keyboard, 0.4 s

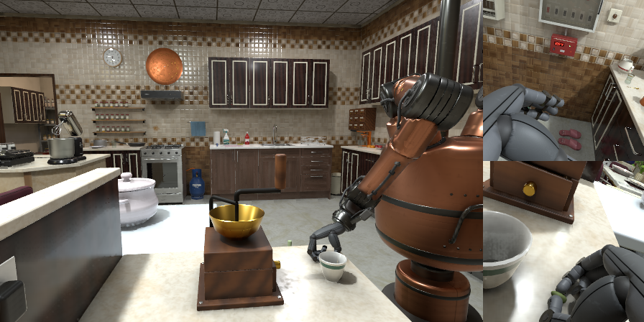R 206 357 674, -12 88 -45, -97 -1 24, 2, tips 16 26 90, 16 44 91, 5 36 62, -9 34 55. L 769 -83 487, -74 54 -40, -52 -9 85, 81, tips 13 10 103, 18 -89 104, 3 -89 105, -11 -90 102. Camera 1264, 0 13 99, 100 0 0

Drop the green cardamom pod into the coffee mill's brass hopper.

R> r11 x2 thumb 0 2 0 index 0 -2 0 middle 0 0 -4 ring 0 0 -4
